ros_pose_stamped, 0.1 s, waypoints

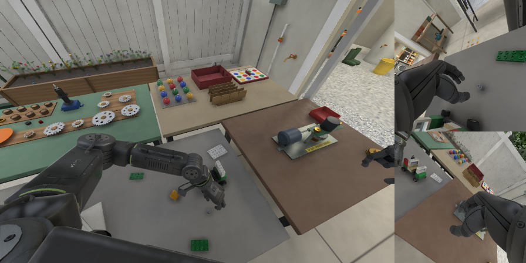R 372 -420 1090, -1 0 -100, 82 57 0, 23, tips 12 14 104, 12 64 106, 6 36 62, -9 34 56, -18 32 50. L 298 -19 833, 0 0 -100, 39 92 0, 28, tips 13 -19 105, 20 -59 105, 6 -60 105, -8 -34 56, -18 -33 50. Base. Head 10 48. Camera 130 12 1430, 66 12 -74, 17 -98 0
right_pose: {position: {x: 0.3723, y: -0.4200, z: 1.0903}, orientation: {x: -0.463, y: -0.886, z: 0.000, w: 0.004}}
right_gripper: {position: 0.0230}
right_thumb: {thumb_x: 0.0124, thumb_y: 0.0144, thumb_z: 0.1043}
right_index: {index_x: 0.0123, index_y: 0.0638, index_z: 0.1055}
right_middle: {middle_x: 0.0057, middle_y: 0.0362, middle_z: 0.0622}
right_ring: {ring_x: -0.0085, ring_y: 0.0337, ring_z: 0.0557}
right_little: {little_x: -0.0181, little_y: 0.0323, little_z: 0.0500}
left_pose: {position: {x: 0.2975, y: -0.0190, z: 0.8328}, orientation: {x: 0.198, y: 0.980, z: 0.000, w: 0.002}}
left_gripper: {position: 0.0277}
left_thumb: {thumb_x: 0.0126, thumb_y: -0.0191, thumb_z: 0.1046}
left_index: {index_x: 0.0200, index_y: -0.0594, index_z: 0.1054}
left_middle: {middle_x: 0.0055, middle_y: -0.0595, middle_z: 0.1053}
left_ring: {ring_x: -0.0083, ring_y: -0.0336, ring_z: 0.0556}
left_little: {little_x: -0.0183, little_y: -0.0327, little_z: 0.0500}
base: {forward: 0.0000, left: 0.0000, turn_left: 0.000}
head: {pan: 0.174, tilt: 0.839}

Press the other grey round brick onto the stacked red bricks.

right_pose: {position: {x: 0.3724, y: -0.4201, z: 1.0903}, orientation: {x: -0.463, y: -0.886, z: -0.004, w: 0.007}}
right_gripper: {position: 0.0240}
right_thumb: {thumb_x: 0.0125, thumb_y: 0.0136, thumb_z: 0.1040}
right_index: {index_x: 0.0129, index_y: 0.0648, index_z: 0.1059}
right_middle: {middle_x: 0.0057, middle_y: 0.0362, middle_z: 0.0623}
right_little: {little_x: -0.0178, little_y: 0.0323, little_z: 0.0498}
left_pose: {position: {x: 0.2816, y: -0.0119, z: 0.8070}, orientation: {x: 0.196, y: 0.981, z: 0.000, w: 0.001}}
left_gripper: {position: 0.0267}
left_thumb: {thumb_x: 0.0126, thumb_y: -0.0194, thumb_z: 0.1041}
left_index: {index_x: 0.0204, index_y: -0.0588, index_z: 0.1055}
left_middle: {middle_x: 0.0060, middle_y: -0.0598, middle_z: 0.1057}
left_little: {little_x: -0.0181, little_y: -0.0327, little_z: 0.0501}
base: {forward: 0.0004, left: 0.0000, turn_left: 0.000}
head: {pan: 0.174, tilt: 0.828}
